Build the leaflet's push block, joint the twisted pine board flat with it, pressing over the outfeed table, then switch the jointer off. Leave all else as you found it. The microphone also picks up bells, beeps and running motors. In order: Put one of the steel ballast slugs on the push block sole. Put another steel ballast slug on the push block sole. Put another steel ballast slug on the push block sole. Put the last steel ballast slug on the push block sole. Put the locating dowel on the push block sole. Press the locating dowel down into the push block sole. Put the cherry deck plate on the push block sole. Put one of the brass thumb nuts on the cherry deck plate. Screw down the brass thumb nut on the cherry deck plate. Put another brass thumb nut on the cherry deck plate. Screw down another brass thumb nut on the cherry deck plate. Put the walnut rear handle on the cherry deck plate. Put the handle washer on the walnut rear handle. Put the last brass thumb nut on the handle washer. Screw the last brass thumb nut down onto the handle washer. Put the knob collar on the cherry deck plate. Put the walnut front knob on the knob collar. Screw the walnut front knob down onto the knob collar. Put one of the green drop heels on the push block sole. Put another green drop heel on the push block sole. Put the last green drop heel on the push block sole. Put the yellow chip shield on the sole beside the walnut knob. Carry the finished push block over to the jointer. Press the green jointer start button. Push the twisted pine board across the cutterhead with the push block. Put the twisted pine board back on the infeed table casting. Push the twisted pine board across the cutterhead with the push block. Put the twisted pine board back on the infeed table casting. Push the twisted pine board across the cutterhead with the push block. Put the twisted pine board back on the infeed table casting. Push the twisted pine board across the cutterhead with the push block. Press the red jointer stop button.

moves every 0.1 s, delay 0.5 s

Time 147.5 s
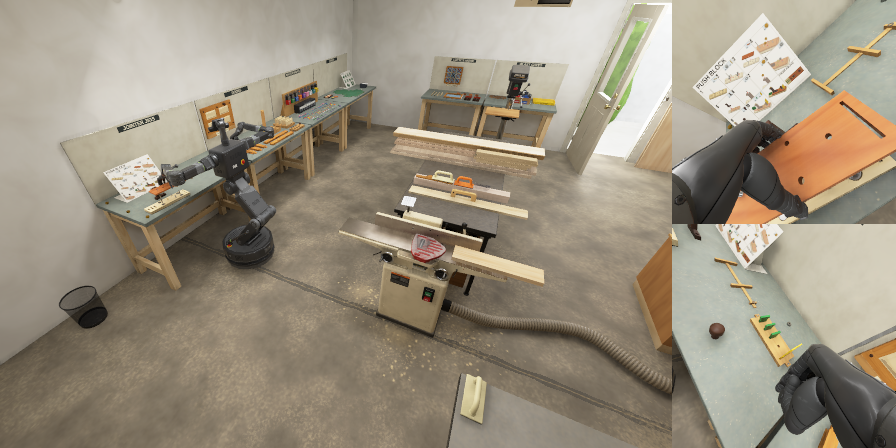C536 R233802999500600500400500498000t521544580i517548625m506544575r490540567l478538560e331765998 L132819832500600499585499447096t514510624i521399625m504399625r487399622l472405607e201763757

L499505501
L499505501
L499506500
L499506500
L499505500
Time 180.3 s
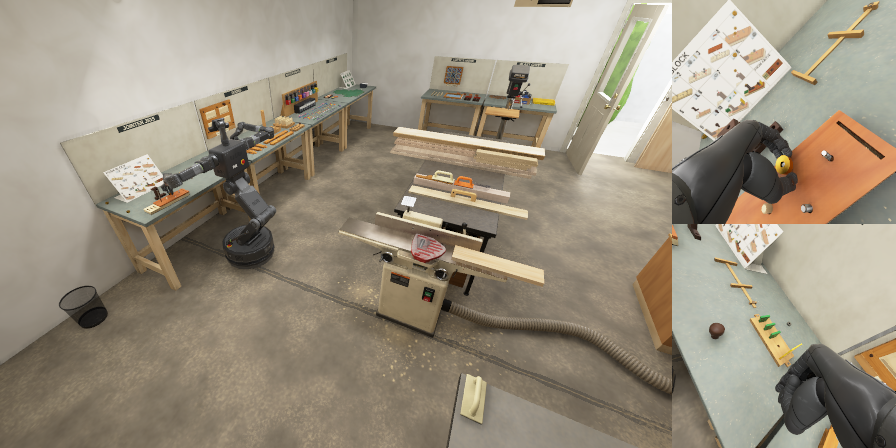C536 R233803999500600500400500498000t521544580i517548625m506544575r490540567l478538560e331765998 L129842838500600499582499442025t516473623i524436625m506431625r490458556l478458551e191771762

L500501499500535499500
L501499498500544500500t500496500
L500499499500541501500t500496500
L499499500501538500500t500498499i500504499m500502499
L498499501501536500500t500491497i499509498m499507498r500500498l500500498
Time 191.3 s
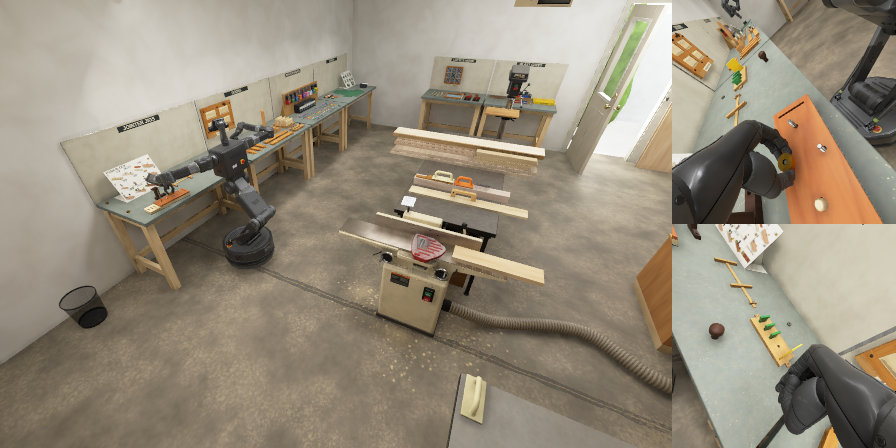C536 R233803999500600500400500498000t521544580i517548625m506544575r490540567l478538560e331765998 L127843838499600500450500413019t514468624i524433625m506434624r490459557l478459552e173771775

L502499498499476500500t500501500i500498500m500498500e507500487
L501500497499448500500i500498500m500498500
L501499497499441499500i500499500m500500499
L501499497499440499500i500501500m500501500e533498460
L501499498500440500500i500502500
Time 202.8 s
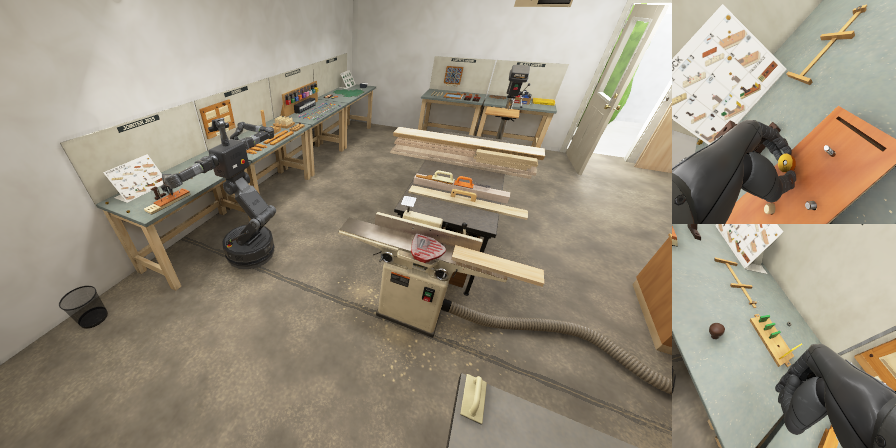C536 R233802999500600500400500498000t521544580i517548625m506544575r490540567l478538560e331765998 L129843838501600499574499433023t515470623i523432625m505433624r490457556l478458551e190771762

Lt503476491i499513496m499511496l501499498
L498499500500496500500t503475491m500511496r500500497l501499498
Lr500499497l501499498
Lt504475491l500500498
L498499500500510500500
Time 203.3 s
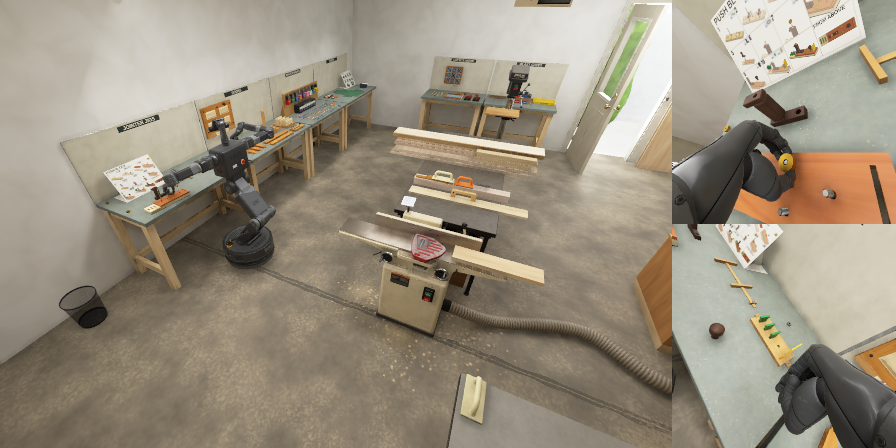C536 R233802999500600500400500498000t521544580i517548625m506544575r490540567l478538560e331765998 L129843838500600500600500505020t515469623i523434625m506435624r490459562l479460556e182771767

L498499500500530499500r500499498l500499498
L498499500500544499500
L499499500501545500500t504478492i498511497m499508497
L499500501501540501500t504476490i497513496m499510496r499499499l500499499
L499500501501537500500e512502494
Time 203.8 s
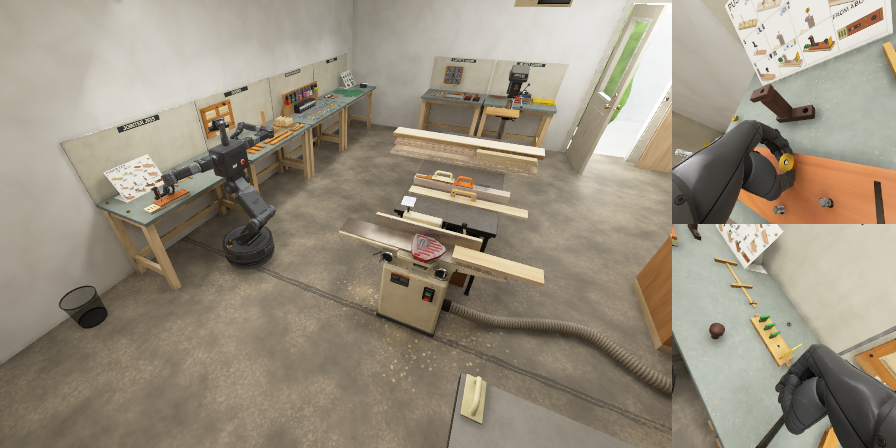C536 R233802999500600500400500498000t521544580i517548625m506544575r490540567l478538560e331765998 L129843838500600500599500512019t514469623i524435625m507435624r490459558l479460553e179771770

L499499501500536500500t503474490i498515496m500511496
L500499501500535500500
L500500502500535500500
L500500502500536500500
L501500502500538500500
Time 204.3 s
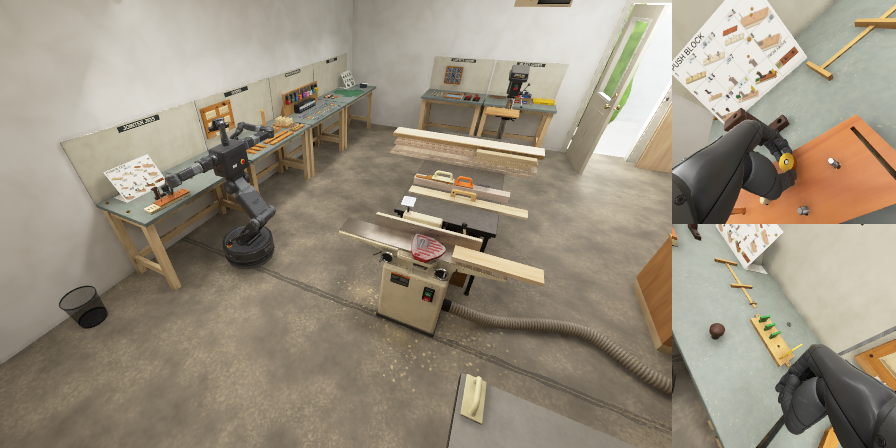C536 R233802999500600500400500498000t521544580i517548625m506544575r490540567l478538560e331765998 L129843838500600500585499447018t516468623i523434625m506436624r490458556l478458551e189771763

L501500502500539500500
L501500501500544499500e474497517
L502500501500551499500
L502500501500558499500e461495531
L502500501500560500500t501475490
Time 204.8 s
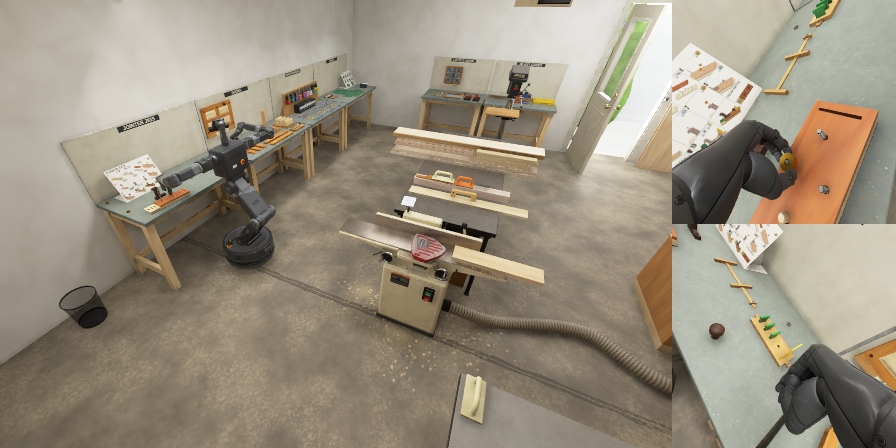C536 R233802999500600500400500498000t521544580i517548625m506544575r490540567l478538560e331765998 L128843838500600499539500408018t517468624i524434626m506437624r490457556l478458551e188771763

L502499500499557500500
L502500500499550499500
L502500499499543499500
L502500498499540500500e481497527
L502500498499539500500t501485495i499508498m500506498
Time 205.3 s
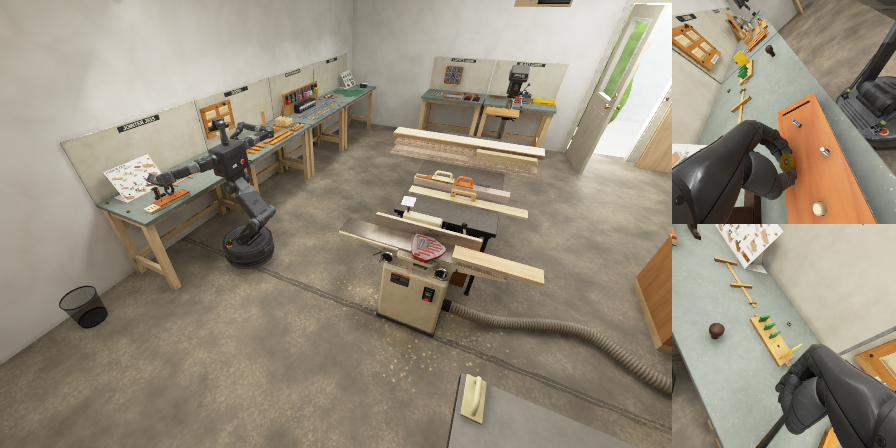C536 R233803999500600500400500498000t521544580i517548625m506544575r490540567l478538560e331765998 L128843838499600501457500410018t517468624i524434626m506437624r490457556l478458551e175770773

L502499498499539500500t500498500i500501500m500501500
L502500497498521500500t500501500i500499500m500499500
L501500497498486500500t500501500i500498500m500498500
L500500497499456500500t500500499i500497500m500497500e516500474
L500500497500443500500t501501500i500497500m500497500
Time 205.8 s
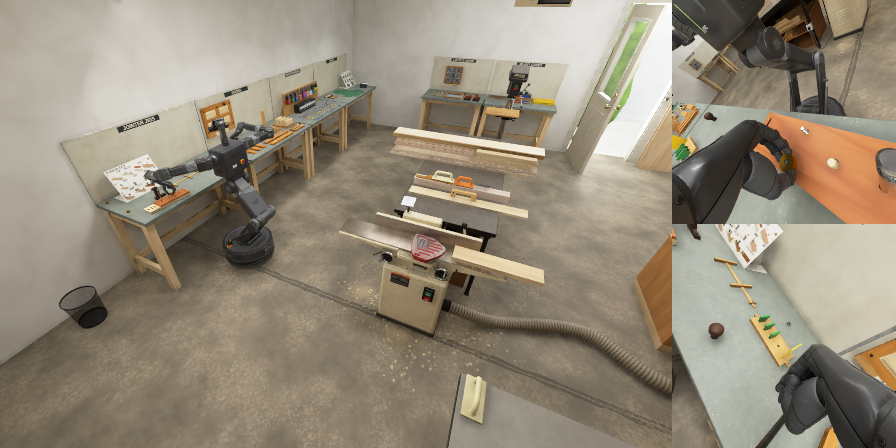C536 R233802999500600500400500498000t521544580i517548625m506544575r490540567l478538560e331765998 L128843839500600501405500468018t516468624i524434626m506437625r490457556l478458551e161771790

L500499498500440500500
L501499498500440500500t501501500
L501499499500439500500t500502500r500500501l500501501
L500499500500440501500i500501500r500500503l500502503
L499499500501443501500l500501503
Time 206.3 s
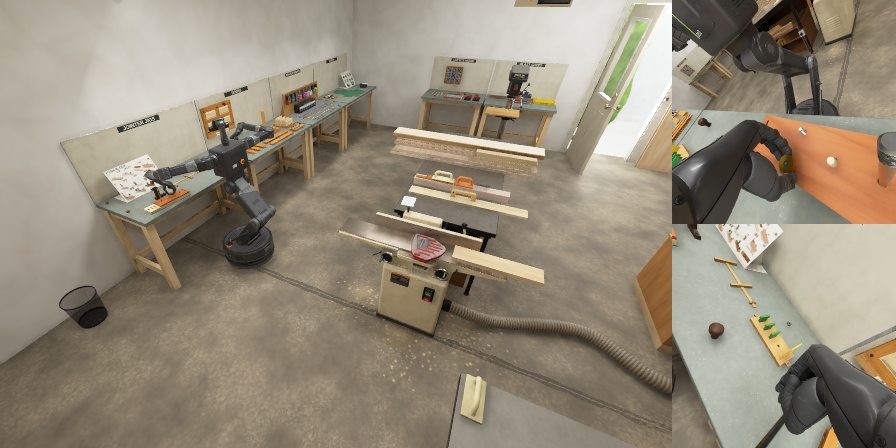C536 R233803999500600499400500498000t521544580i517548625m506544575r490540567l478538560e331765998 L128843839500600500409500458025t515472624i524431626m506433625r490457556l478458551e160770791

L499499500501450501500r500500503
L500499500501456500500t499501500l501500502
L500499501501461500500r500500502
L500499501500464500500r500500502l500500502
L499499501500465500500m500499500l500500502
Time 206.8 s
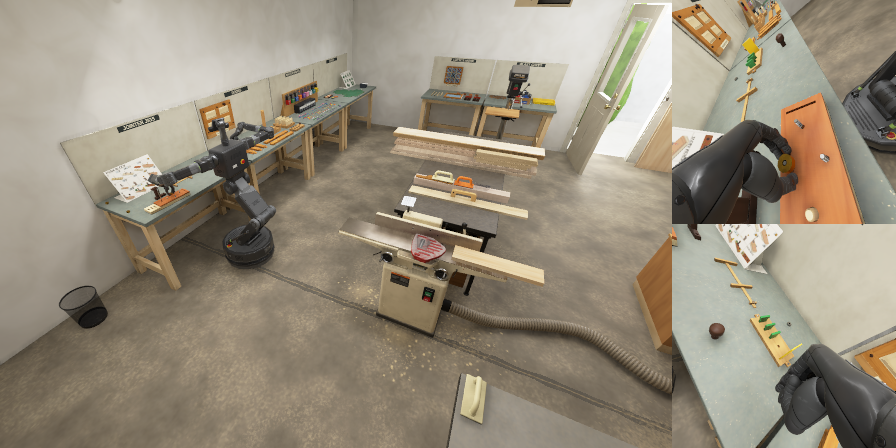C536 R233802999500600500400500498000t521544580i517548625m506544575r490540567l478538560e331765998 L128843838500600499480499402028t516474624i524430626m506432625r490458557l478459552e177771771

L499499501500466500500r500501501
L499500501500464500500r500500502
L499500501500463500500r500500502l500500501
L498499501500462501500i500502499m500501500r500502504l501502503
L498499500500458501500t500496500i500506499m500504500
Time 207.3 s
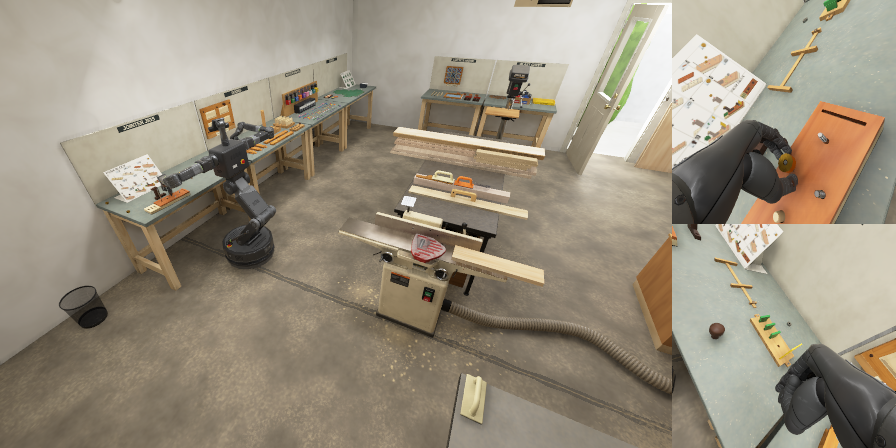C536 R233802999500600500400500498000t521544580i517548625m506544575r490540567l478538560e331765998 L129843838500600499552499415029t515475624i524431626m506432625r490458561l478459555e189771763

Re500500499 L498500501500452500500i500505500l501501502e470498519
L498500500500458500500i500499500m500504500
L498499500500476501500t500497500m500505500
Lt500501500
Lm500502500
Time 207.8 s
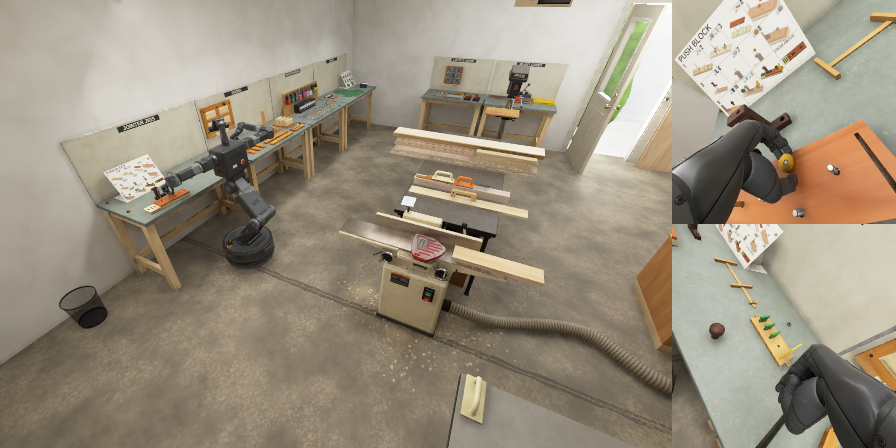C536 R233802999500600500400500498000t521544580i517548625m506544575r490540567l478538560e331765998 L129843838500600500594499467028t515475624i524432625m506431625r490459565l478461559e189771763

Lt502489497i499505499m500504498r500500499l500500499
Lt503478494i498511498m500508496r500500497l500500497
Lt503472490i498514496m499512494l501500497
L499500500500508500500m499512494r500500497
L499500500500521500500t503474490i499512496m499513494r500500497l501499497
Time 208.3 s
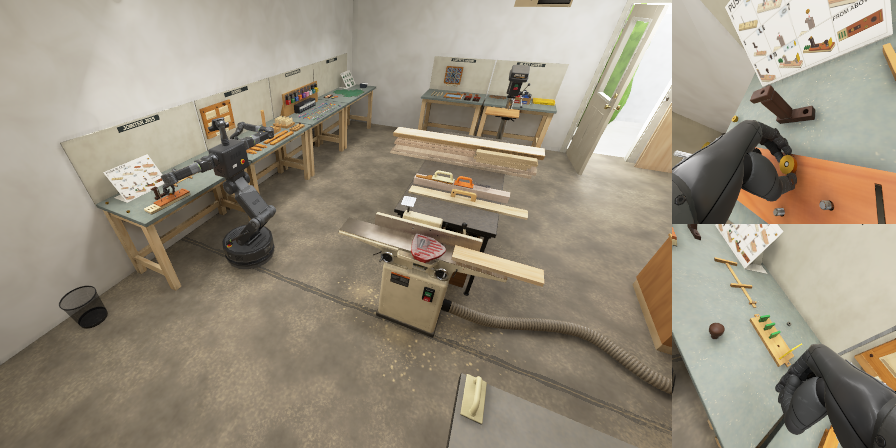C536 R233803999500600500400500498000t521544580i517548625m506544575r490540567l478538560e331765998 L128843838499600500599501512024t514473624i524432625m506437626r490460566l479461560e179771770

L499500500500531500500t503481494i499508498m500509497
L499500500500536500500t502482495r500500497
L499501500500536499500r500499497l500500498
L500501501500537499500l500500498
L500501501500536500500t501481493i499510497r500499497l500499498e511502494
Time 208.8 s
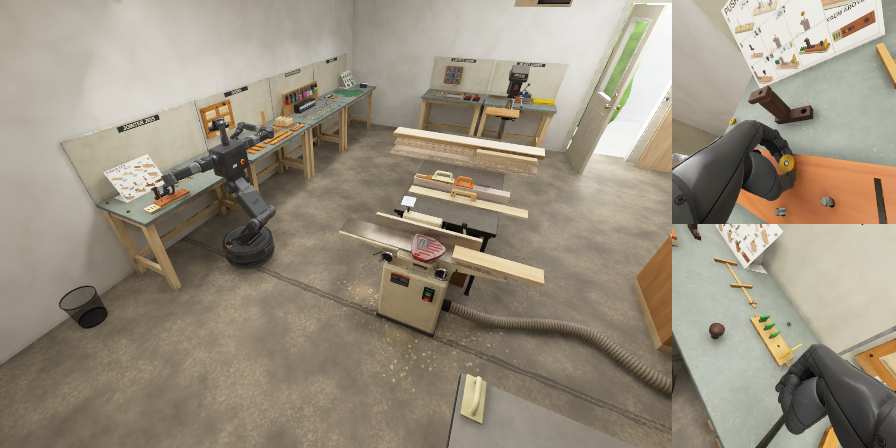C536 R233803999500600500400500498000t521544580i517548625m506544575r490540567l478538560e331765998 L129843838500600500600500509018t514470624i523436625m505438624r490460563l479461557e180771769

Re501499499 L500501500500535500500t501478492i499511496m500511495l500499498
L500501500500534500500t502474490i499513496m500513494r500499498
L500501500500534500500r500499499l500499499
L500501501500532500500
L500500501500525500500r500498499
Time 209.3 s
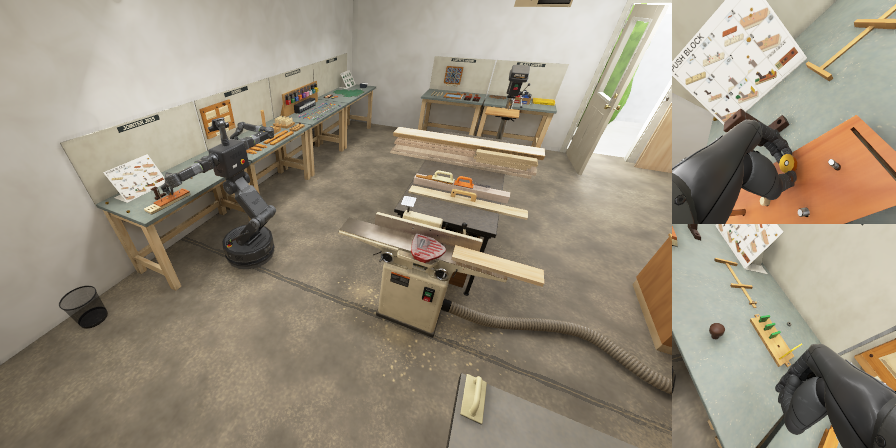C536 R233802999500600500400500498000t521544580i517548625m506544575r490540567l478538560e331765998 L128843838500600500584499446018t515470624i523435625m506438625r490459559l479460553e189771763

L501500501500518499500
L501500501500514499500
L501501500500512500500
L501501500500512500500
L501500500499515500500
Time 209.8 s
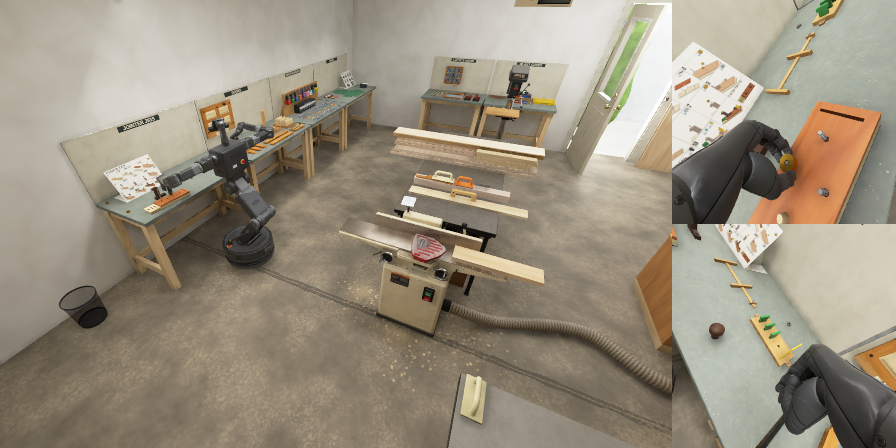C536 R233802999500600500400500498000t521544580i517548625m506544575r490540567l478538560e331765998 L128843838500600500543500410018t515469624i524435625m506438625r490458556l478458551e189771763

L501500500499524500500e484497510
L501501500499532500500
L501501500500536499500
L501501500500537499500t502476491m500512495e474499520
L501500499499537500500t502477491
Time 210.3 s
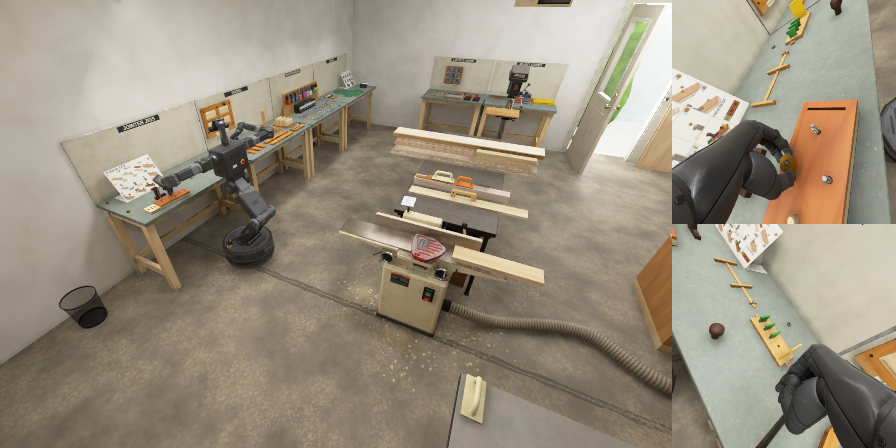C536 R233802999500600500400500498000t521544580i517548625m506544575r490540567l478538560e331765998 L128843838500600501521501402018t515469624i524435625m506438625r490457556l478458551e186771765

L501500499499538500500t502475491m500513495
L501501499499537500500t502475490m499513494
L501501499499537500500e478498525
L501501498499537500500t503475490
L501500498499537500500
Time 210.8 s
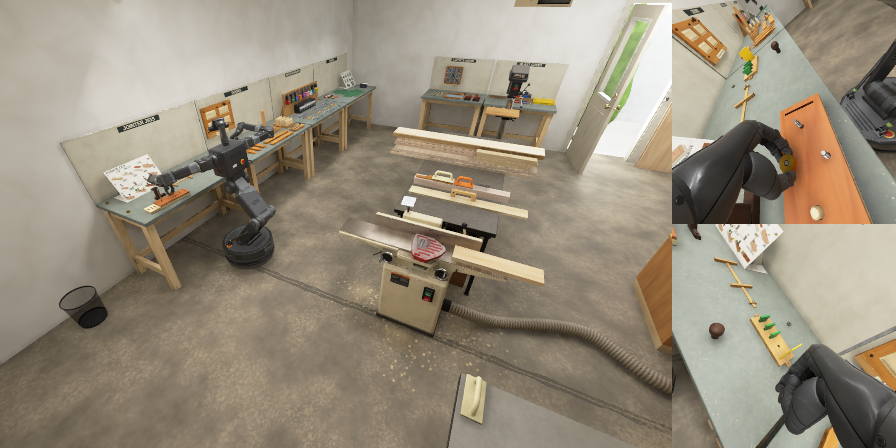C536 R233803999500600500400500498000t521544580i517548625m506544575r490540567l478538560e331764998 L128843838500600501466501406018t514469624i524435625m506438625r490457556l478458551e176771772

L501501498499537500500
L500501498499534500500t502483495i498508498m500508497e485499522
L500500498499525500500t500496499i500502499m500502499
L500500498499517500500t500501500i500499500m500499500
L500500497499513500500t500501500i501498500m500498500
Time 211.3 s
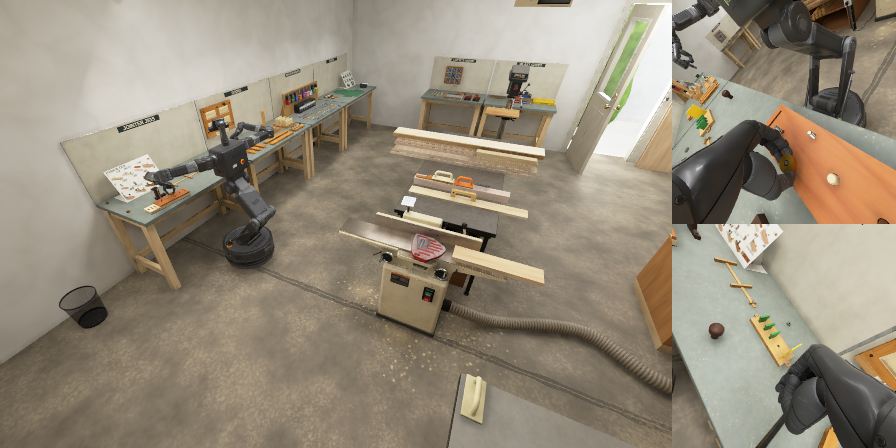C536 R233803999500600500400500498000t521544580i517548625m506544575r490540567l478538560e331764998 L128843839499600501417500445018t514469624i524436625m506438625r490457556l478458551e164770784

L500501498499512500500t500501500i500498500m500498500
L499500499499512500500t500501500i500497500m500498500
L499500500500504500500t500502500m500497500
L500500499500479501500i500499500e506498489
L500500499500455501500i500501500
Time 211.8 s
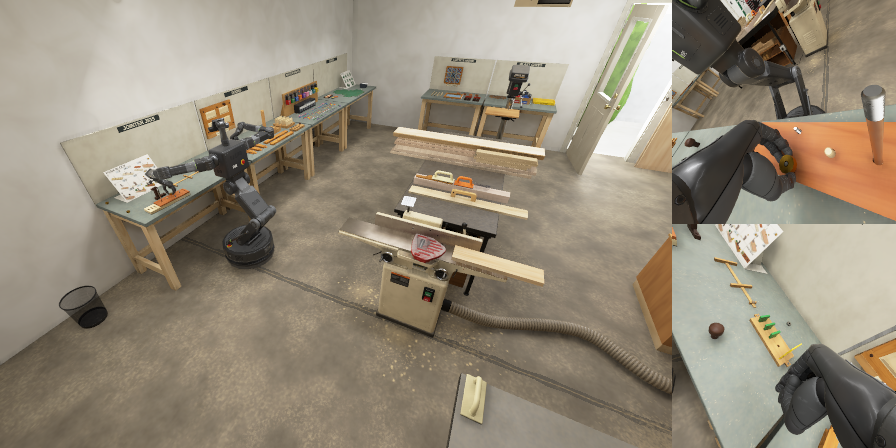C536 R233803999500600500400500498000t521544580i517548625m506544575r490540567l478538560e331765998 L128843839500600501401500487021t513472624i524435625m506436625r490457556l478458551e158770794

L500499498500442500500t501501500i500501500m500499500r500501502l500501501
L500499499501440500500t501501500i500500501l500500503
L500499499501440500500i500499500r500503503l500500503e534499459
L500499500500440500500r500502503
L500499500500440500500r500501504l500500501
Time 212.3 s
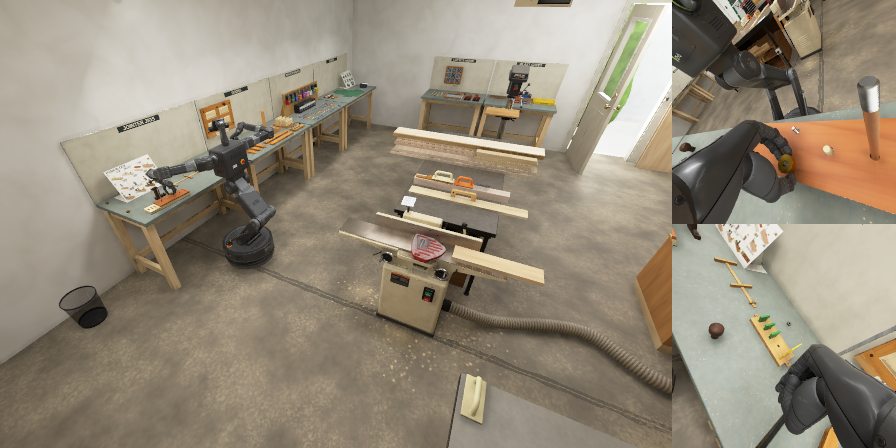C536 R233803999500600499400500498000t521544580i517548625m506544575r490540567l478538560e331765998 L128843838499600500402499480027t513474624i524432625m506432625r490457556l478458551e158770794

L500499500501443500500t501500500l500500502
L500499500501450501500m501500500r500500503
L500499501501456501500
L499499501501460500500l501502502
L499500501501463500500r500500502l501502502
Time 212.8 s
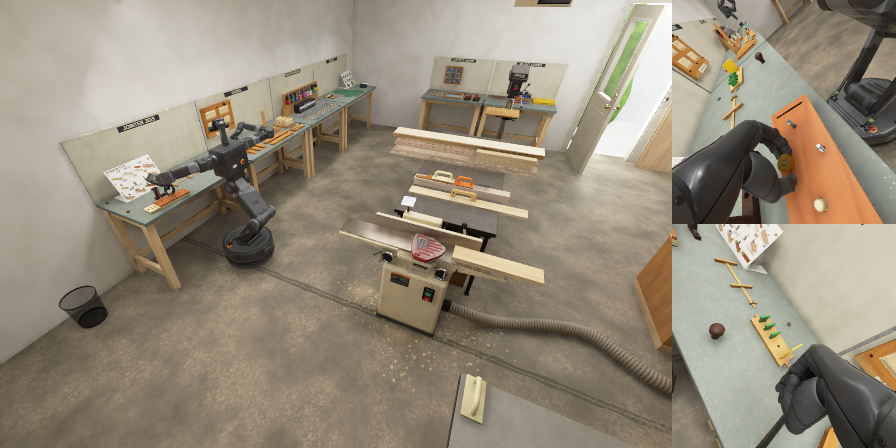C536 R233802999500600500400500498000t521544580i517548625m506544575r490540567l478538560e331765998 L128843838500600499466499406028t514475624i524432625m506432625r490460560l478458554e172770775

L500500501500465500500l501502503
L500500501500466500500r500500502l500500501
L499499500500465500500l500500501
L499500500500464500500
L498500501500463500500
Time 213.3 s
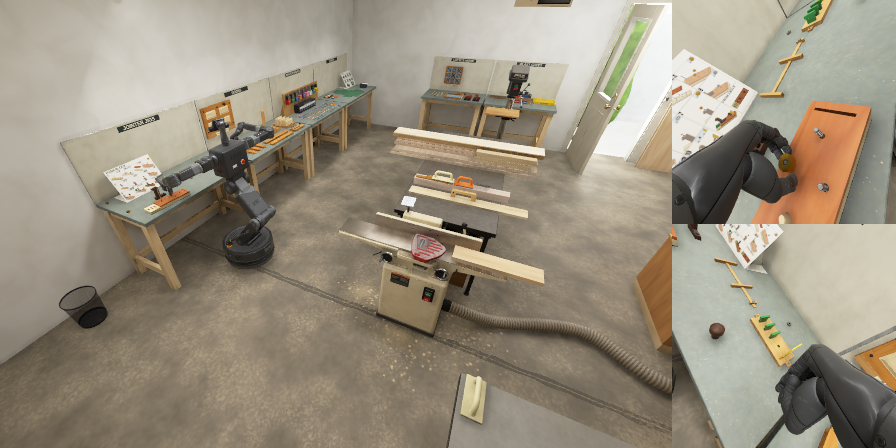C536 R233802999500600500400500498000t521544580i517548625m506544575r490540567l478538560e331765998 L128843838500600500545500411028t515475624i524431625m507432625r490460563l478460557e188771764

L498500501500459500500t500496500i499503500m500505500r500500501l500500501
L498499501500452500500
L498499501500456501500t500496500i500503500m500502500e468498521
L498499500500472501500t500496500i500498500m500499499
Lt501498499i499500500m500502499
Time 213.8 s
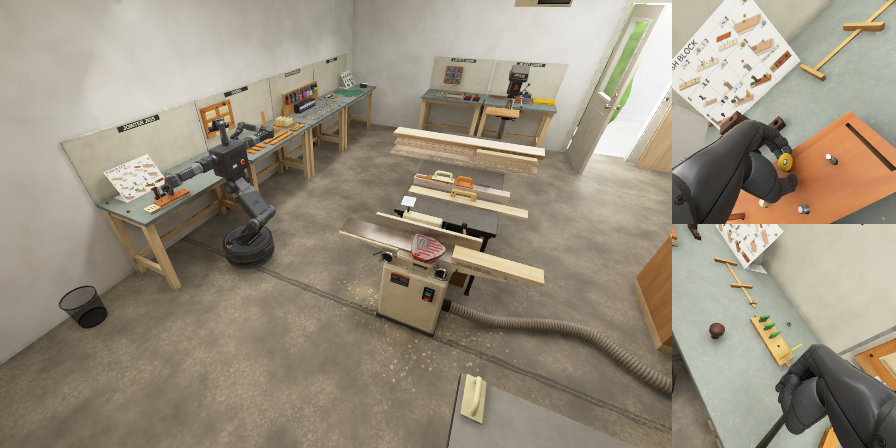C536 R233802999500600500400500498000t521544580i517548625m506544575r490540567l478538560e331765998 L129843838500600500588499452028t515475624i524431625m507431625r490460565l479461559e190771762

Lt502487497i499505499m499507498r500500498l501500498
L499500500t503477492i499512497m499512496r500500497
L499500500500501499500t502479493i499509497l501500497
L499500500500512499500t502481494i499508498m500509497r500500497
L499500501500525500500r500500497l500500498
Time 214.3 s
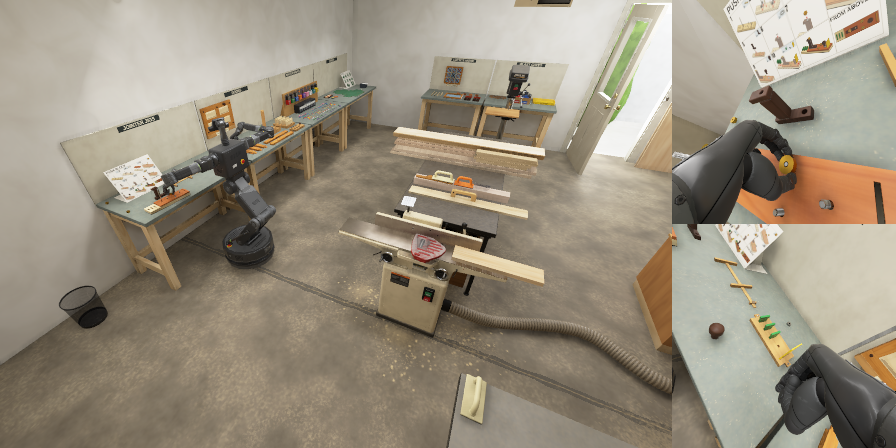C536 R233803999500600500400500498000t521544580i517548625m506544575r490540567l478538560e331764998 L128843838499600500599501512024t514472625i524433625m507434625r490460566l478461560e179771769

L499500500500534500500m500508497l500500498
L499500500500536500500r500500497l500500498
L500500501500537499500
L500500501500536500500t499481493i499510497r500500497l500499498
L500500501500529500500t498479492i499512496m500509496l500499498
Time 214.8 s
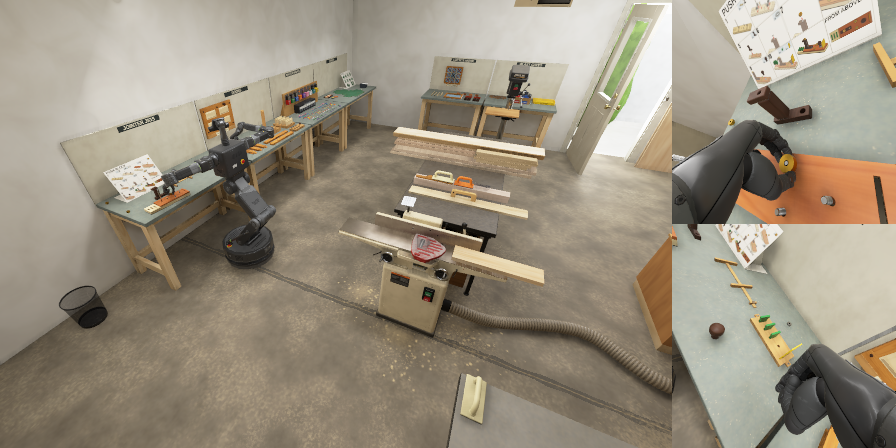C536 R233803999500600500400500498000t521544580i517548625m506544575r490540567l478538560e331764998 L129843838500600500600500507018t515470624i523435625m506437624r491460563l479460557e180771769

L500500501500520500500t498476491i499514496m500510496r499499498l500499498
L500500501500514500500t498482494i499511497m500508497l500499498
L500500501500512500500
L500500501500511500500t498479492m499509496r500499499l500499499
L500500500500511500500t498476491i498513496m499510496
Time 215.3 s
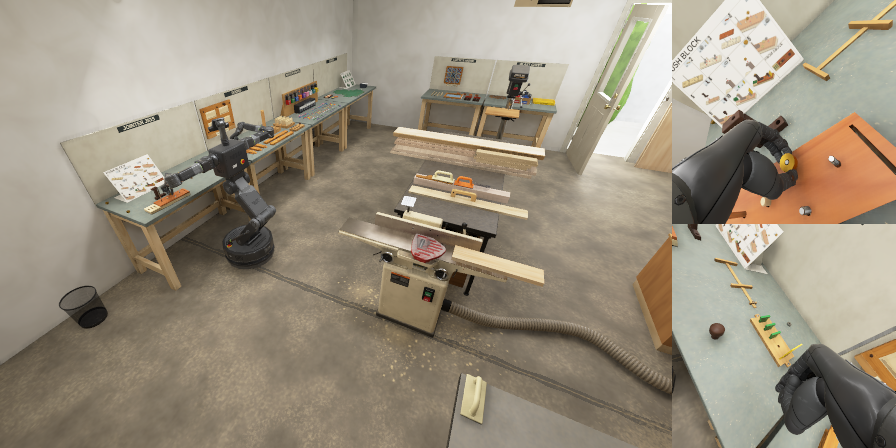C536 R233802999500600500400500498000t521544580i517548625m506544575r490540567l478538560e331764998 L128843838500600500586499449018t518469624i523434625m506438624r491460559l479460554e190771762

L499500500500515500500t499475490i498514496m499511496r500499499
L499500500499523499500t498475490r500498499
L499500500500528500500
L499500500500524500500
L499500500500518500500
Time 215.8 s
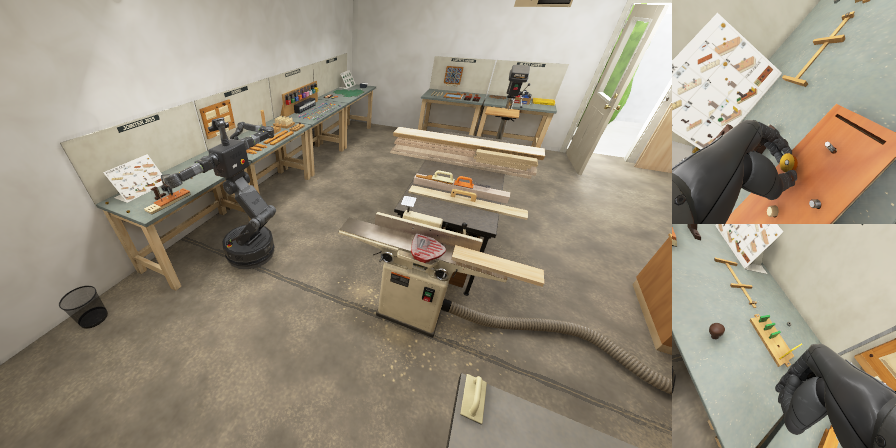C536 R233802999500600500400500498000t521544580i517548625m506544575r490540567l478538560e331764998 L129843838500600500568500427018t517469624i524434625m506438624r490459557l478458551e190770762

L499500500500496500500
hold
Lt496476490i499515495
hold
hold
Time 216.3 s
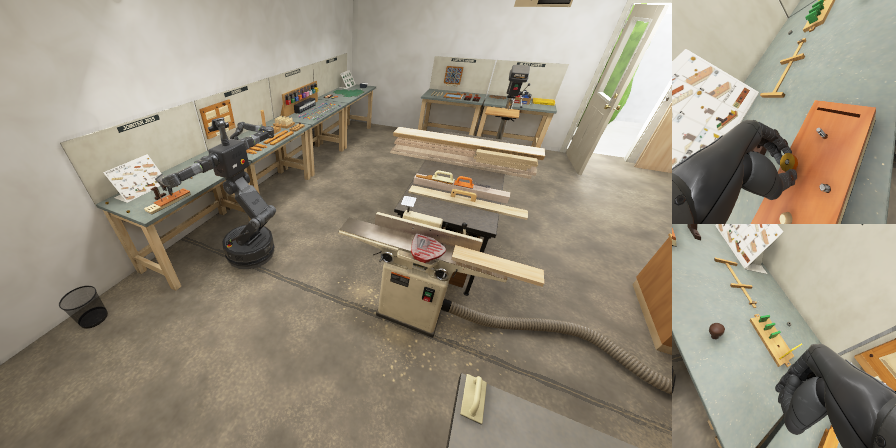C536 R233802999500600500400500498000t521544580i517548625m506544575r490540567l478538560e331764998 L128843838500600500538500407017t517469624i523433625m505439624r490457556l478458551e188771764

Lt498484494i499510497m500506497
Lt500496499i500502499m500501499
Lt500501500i500499500m500499500
Lt500501500i500498500m500499500
Lt499501500i500498500m500498500
Lt499502500i500497500m500497500
Lt499507500i500494500m500491500r500501502l500501501
Li500495500r500503503l500500503
Li500499500m501494500r500501505l500501503
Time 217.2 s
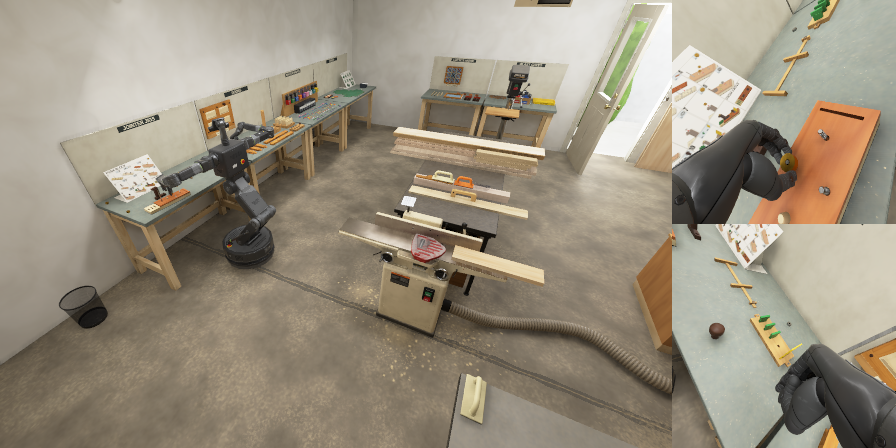C536 R233802999500600500400500498000t521544580i517548625m506544575r490540567l478538560e331764998 L128843838500600500544500410020t516471624i524433625m505438625r490457556l478458551e188770763

Lr500501503l501502506
Lr500499505
Lr500501505l500500503
Ll500500502
Lr500501503
L500499500
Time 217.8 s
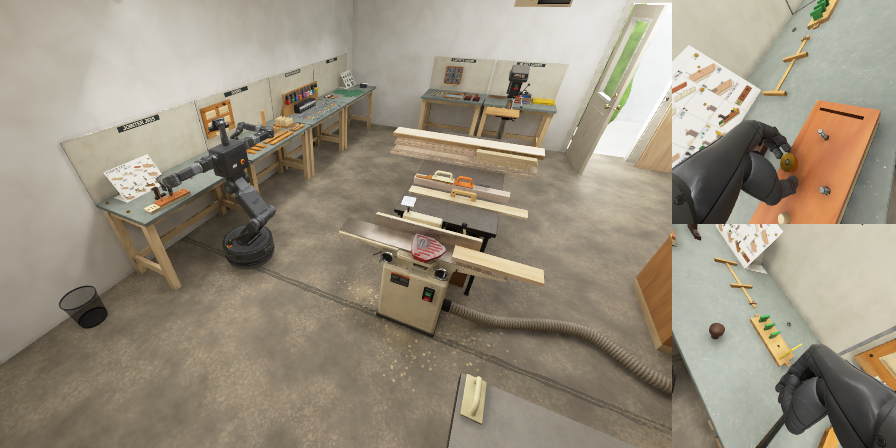C536 R233802999500600500400500498000t521544580i517548625m506544575r490540567l478538560e331764998 L128843838500600500543500410035t515478624i524427625m506429625r490459560l478459554e188771763

L500496500
L499491500
L499484501
L499480501
L499479500
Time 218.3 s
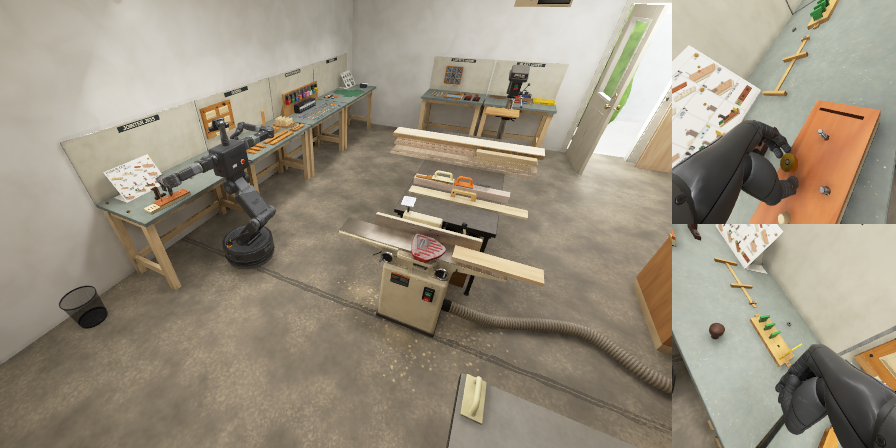C536 R233802999500600500400500498000t521544580i517548625m506544575r490540567l478538560e331764998 L128843838500600500543500410035t515478624i524428625m506428625r490460566l478460559e188771763

L499479500
L500478500
L499473501
L499463501
L499454501
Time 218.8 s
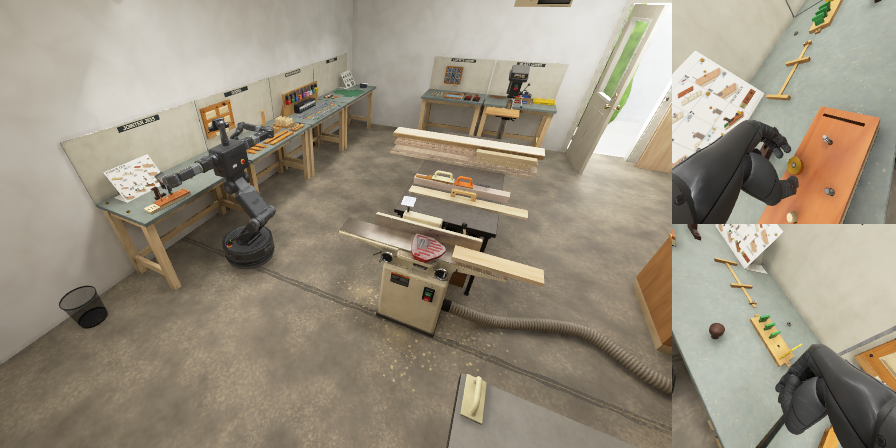C536 R233802999500600500400500498000t521544580i517548625m506544575r490540567l478538560e331764998 L128837838500600500543500410035t515478624i524428625m506428625r490460566l478461559e190770762

L499451500
L499453500
L499461500
L499473501
L499486501
